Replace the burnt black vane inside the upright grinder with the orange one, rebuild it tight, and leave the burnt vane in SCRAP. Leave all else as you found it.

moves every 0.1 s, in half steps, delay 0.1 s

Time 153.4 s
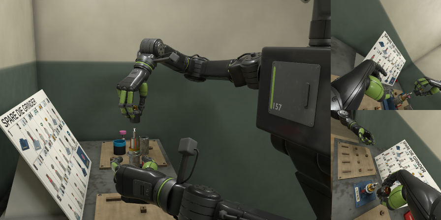C511 R474552483500600500442500418026t515526624i524566625m506568625r490542556l478542551e529524561 L480564410483500599599500517024t515481624i515426625m507457574r490460566l479461559e582571338

R499526563
R498532555
R499538546
R500546539
R501554530
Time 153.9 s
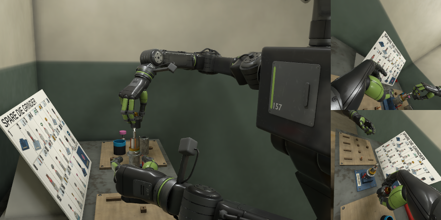C511 R473562499500600500442500418026t515526624i524566625m506568625r490542556l478542551e542517568 L480564410483500599599500517024t515481624i515426625m507457574r490460566l479461559e582571338

R503560523
R502566516
R503570514
R502568510
R503562507
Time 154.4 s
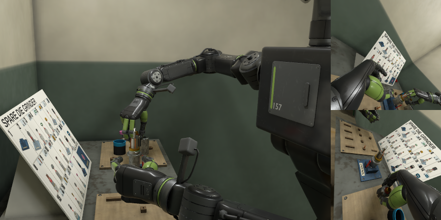C511 R473580505500600500442500418026t515526624i524566625m506568625r490542556l478542551e545516569 L480564410483500599599500517024t515481624i515426625m507457574r490460566l479461559e582571338

R504552505
R503538501
R504518499
R504504499
hold
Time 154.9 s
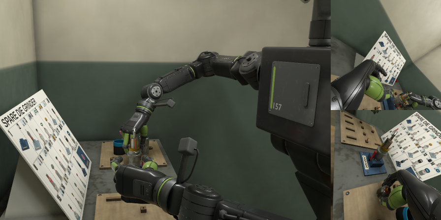C511 R473592506500600500442500418026t515526624i524566625m506568625r490542556l478542551e543519568 L480564410483500599599500517024t515481624i515426625m507457574r490460566l479461559e582571338

hold
R502498499
R502500499
R502502499
R502504499
R504504499
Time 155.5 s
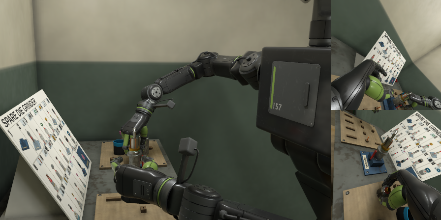C511 R473593506500600500442500418026t515526624i524566625m506568625r490542556l478542551e543519568 L480564410483500599599500517024t515481624i515426625m507457574r490460566l479461559e582571338

R504504499
R503502497
R502496499
hold
hold
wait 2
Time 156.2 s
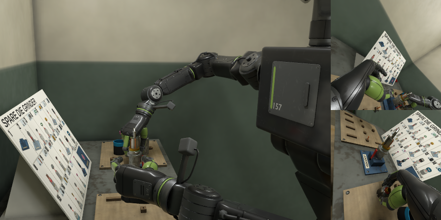C511 R473594506500600500442500418026t515526624i524566625m506567625r490542556l478542551e542519568 L480564410483500599599500517024t515481624i515426625m507457574r490460566l479461559e582571338

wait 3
Rt502510498i499495499m500495499
Rt501503500i500498500m500498500
Rt500499500i500501500m500501500
Rt499497500i500503500m500503500
Rt500495500i500505500m500505500
Rt500491500i500510500m500510500r500500503l500499501
Rt500493500m500507500r500499504l500498505
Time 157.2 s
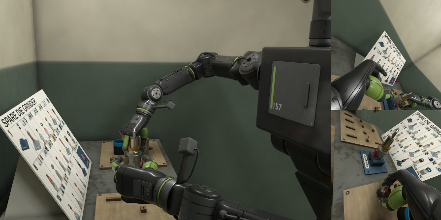C511 R473593506500600500442500418032t515522624i524569625m506571625r490542556l478542551e542519568 L480564410483500599599500517024t515481624i515426625m507457574r490460566l479461559e582571338

Rr500500505l500499504
Rr500500504
Rr500500504l500500502
Rr500500502
Rr500500502
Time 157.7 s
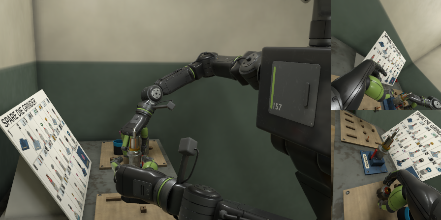C511 R473593506500600500442500418047t515515624i524578625m506578625r490542562l478540556e542519568 L480564410483500599599500517024t515481624i515426625m507457574r490460566l479461559e582571338

Rl501500502
hold
Rr500499501
R503492497l500500501
R503464497r500499501l500499501
R502432499r500499501
R502418499
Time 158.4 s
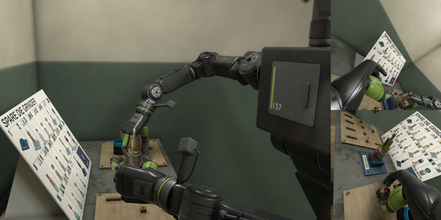C511 R473591506500600500442500418047t515515624i524578625m506578625r490541565l478539559e543518568 L480564410483500599599500517024t515481624i515426625m507457574r490460566l479461559e582571338

R502424499
R502452499
hold
hold
hold
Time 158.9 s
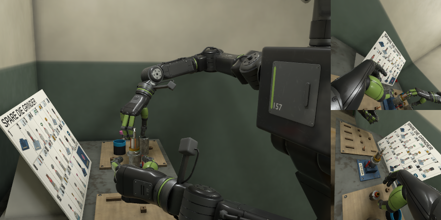C511 R473576506500600500442500418047t515515624i524578625m506578625r490540566l478539559e546515569 L480564410483500599599500517024t515481624i515426625m507457574r490460566l479461559e582571338

hold
hold
hold
R504498499
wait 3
Rt500497501i499504501m500496498
Rt500489501i497514501m499480488
Rt500480500i494522500m499472472
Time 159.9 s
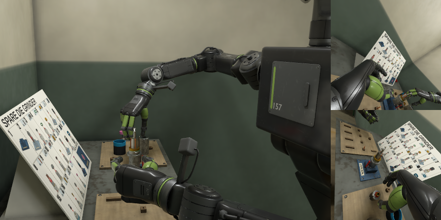C511 R473576506500600500442500418048t515515625i524579626m506577625r490540566l478539559e546515569 L480564410483500599599500517024t515481624i515426625m507457574r490460566l479461559e582571338

Rt500477498i494522498m500473459
Ri494514497m501487465
Rt500492498m501496480
Rm500499492
hold
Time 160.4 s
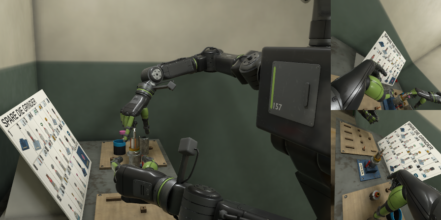C511 R473576506500600500442500418071t515489623i516605624m506544577r490540566l478539559e546515569 L480564410483500599599500517024t515481624i515426625m507457574r490460566l479461559e582571338

R502490495t500510501i500494502
R505456481t500517502i500488502
R509420462t500515501i500488501
R510410451t500511500i500489500
R509420442t500511500i500490500
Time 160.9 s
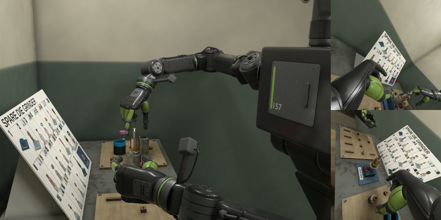C511 R474567502500600500442500418051t515503625i515594626m506543575r490540566l478539559e545515569 L480564410483500599599500517024t515481624i515426625m507457574r490460566l479461559e582571338

R507440431t500513500i500488500
R505460416t500511500i500489500
R504476403t500503500i500490500
R502490402t500501500i500495500
R503510432t500499500e453526463
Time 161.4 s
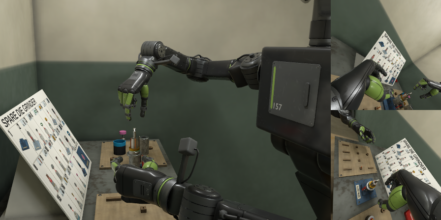C511 R475553481500600500442500418027t515518625i515578626m506543575r490540566l478539559e529526561 L480564410483500599599500517024t515481624i515426625m507457574r490460566l479461559e582571338

R504524468t500506499i500494499m500500498r500500499l500500499
R505518491t500502499i500496499m500500499r500501500l501500500
Rt500501500i499500500r500500501
Ri500502500m500501501r500500501l500500501
hold
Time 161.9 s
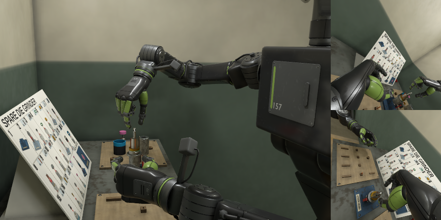C511 R475557472500600500442500418022t515520624i515572625m506543573r490540566l479539559e523530556 L480564410483500599599500517024t515481624i515426625m507457574r490460566l479461559e582571338

R502498499m500500501
hold
R502500499500480500500
R502506499500444500500
R502510499500420500500
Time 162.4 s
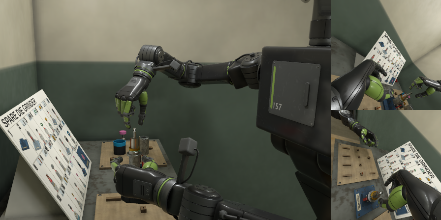C511 R475557472500600500447500415024t515519625i515574625m506543574r490540566l478539560e523530556 L480564410483500599599500517024t515481624i515426625m507457574r490460566l479461559e582571338

R502510499500412500500
R502510499498410501500
R504508499498412501500
R504510499500412500500
R504510499500410500500
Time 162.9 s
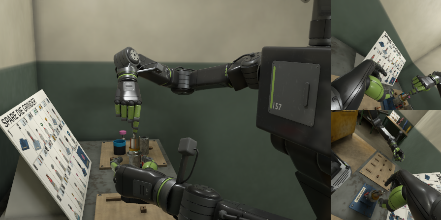C511 R475560472500600499525499403024t515519625i515574625m506543575r490540566l478539560e514536546 L480564410483500599599500517024t515481624i515426625m507457574r490460566l479461559e582571338

R502506499500430500500
R502502499503468501500
hold
hold
hold
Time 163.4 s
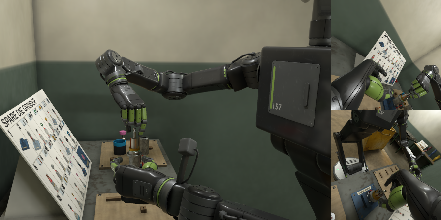C511 R475562472500600500568500426024t515519625i515574625m506543575r490540566l478539560e507538535 L480564410483500599599500517024t515481624i515426625m507457574r490460566l479461559e582571338

hold
hold
R502498499
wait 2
R502498499500526500500e510494520
R502498499500552500500
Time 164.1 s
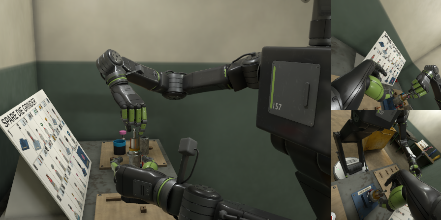C511 R475562472500600500567500426024t515519625i515574625m506543575r490540566l478539560e507538535 L480564410483500599599500517024t515481624i515426625m507457574r490460566l479461559e582571338

R503498501500560500500
R503496501498556501500
R502496499498534501500
hold
hold
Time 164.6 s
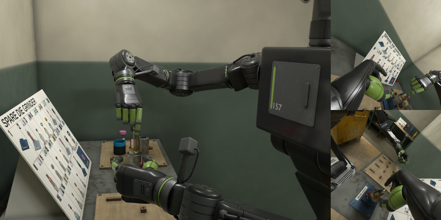C511 R475562472500600500528500404024t515519625i515574625m506543575r490540566l478539560e514536545 L480564410483500599599500517024t515481624i515426625m507457574r490460566l479461559e582571337

R504508499501500502500
R504518499
R504524500
R504524500
R502514499
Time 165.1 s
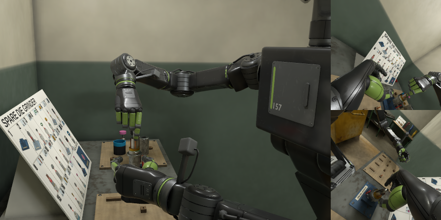C511 R475566472500600500527500404024t515519625i515574625m506543575r490540566l478539560e515538546 L480564410483500599599500517024t515481624i515426625m507457574r490460566l479461559e582571338

hold
hold
Rt500506500i500496501
hold
Rt500505500i500496500
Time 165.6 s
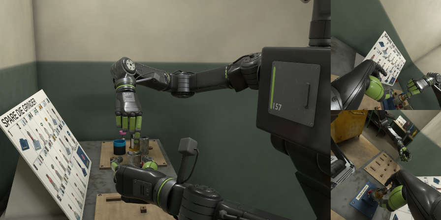C511 R475568472500600500527500404022t515521625i515573625m506543574r490540566l478539560e515538546 L480564410483500599599500517024t515481624i515426625m507457574r490460566l479461559e582571338

Rt500503499i500496499r500500499
Rt500505499i500494499m500500497r500500497l501501498
Rt500504500m500501500r500500499l501500500
Rm500500501r500500501
Rt500502501i500497501l500500501
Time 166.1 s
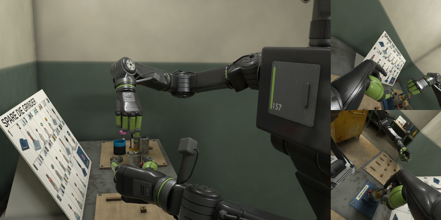C511 R475568472500600500527500404011t515529624i516566625m506543573r490540565l479539559e515538546 L480564410483500599599500517024t515481624i515426625m507457574r490460566l479461559e582571338

Rt500503500
Rt500504500i500496500
Rt500501499i500497499
Rt500505499i500493498m500500498r500500499l500500499
R504498499500496500500t500506498i501493498m500500497r500500497l500500497
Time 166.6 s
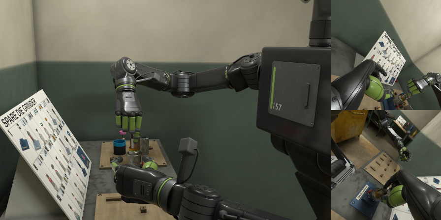C511 R475568472500600500527500404008t515530625i515564626m506543575r490540566l479539560e515538546 L480564410483500599599500517024t515481624i515426625m507457574r490460566l479461559e582571338

R504498499500474500500m500500497
R502496499500452500500m500500497r500500497l501500497
R502496499500442500500m500500497r500500497
R502496499500444500500m500500497r500500497l500500498
R504498499502466499500
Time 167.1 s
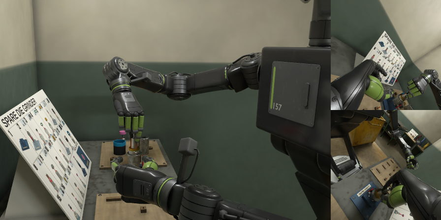C511 R475568472499600500555500417007t515531624i516562625m506543570r490540562l479539556e510540540 L480564410483500599599500517024t515481624i515426625m507457574r490460566l479461559e582571338

R504498499502488499500t500505499i500496499m500500498r500501499
R504498500500498500500t500502500i500499500m500500501r500500501
Rt500499500i500501500l501500501
Rt500497500i500503500
Rt500495500i500505500
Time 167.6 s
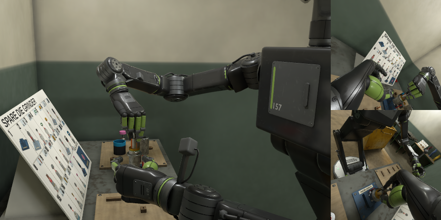C511 R475568472500600500568500426008t515530624i516564626m506543569r491540561l479539555e508540536 L480564410483500599599500517024t515481624i515426625m507457574r490460566l479461559e582571337

Rt500489500i500511500m500500502r500500502l500500502
Rt500492500
Ri499505500m500500502r500500502
R502496499m500500503r500500502l500500502
hold
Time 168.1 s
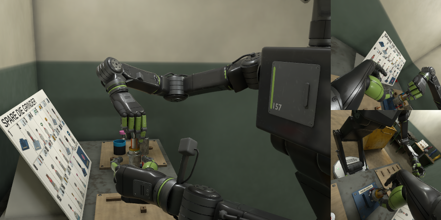C511 R475568472500600500567500426024t515520624i515574626m506543571r491540563l479539557e508540536 L480564410483500599599500517024t515481624i515426625m507457574r490460566l479461559e582571337

Rr500500502
Rl500500501
hold
Rm500500501
hold
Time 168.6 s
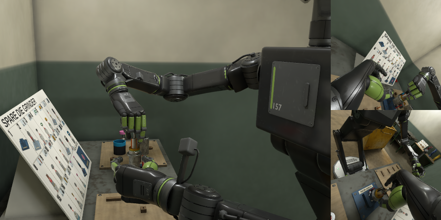C511 R475568472500600500567500426024t515520624i515574626m506543574r491540566l479539560e508540536 L480564410483500599599500517024t515481624i515426625m507457574r490460566l479461559e582571337

hold
hold
hold
R504498500
hold
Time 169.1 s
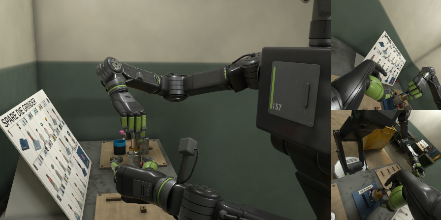C511 R475568472500600500567500426024t515520624i515574626m506543574r491540566l479539560e508540536 L480564410483500599599500517024t515481624i515426625m507457574r490460566l479461559e582571337

hold
hold
R502486499
R502476499
R504472499e496484500
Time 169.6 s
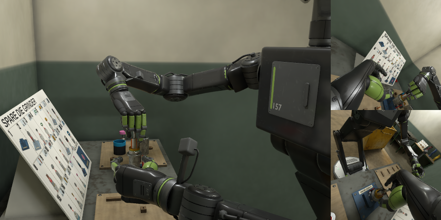C511 R475566472500600500568500426024t515520624i515574626m506543574r491540566l479539560e508540536 L480564410483500599599500517024t515481624i515426625m507457574r490460566l479461559e582571337

R504474499
R502482499
hold
hold
hold
R502498499500534500500
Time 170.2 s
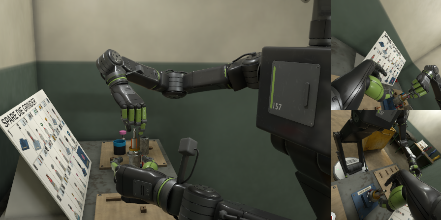C511 R475562472500600500567500426024t515520624i515574626m506543574r491540566l479539560e507537536 L480564410483500599599500517024t515481624i515426625m507457574r490460566l479461559e582571338

R502498499500570500500
R505498502501580502500
R505498502501582502500
R502496499500582500500
R501496497500580500500
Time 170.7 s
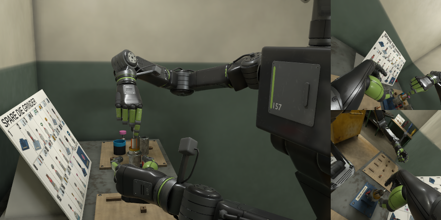C511 R475562472500600500517501401024t515520624i515574626m506543574r491540566l479539560e516536548 L480564410483500599599500517024t515481624i515426625m507457574r490460566l479461559e582571338

R504498499501580502500
R504498499501582502500
R504498499500582500500
R504498499498576501500
R502496499498546501500
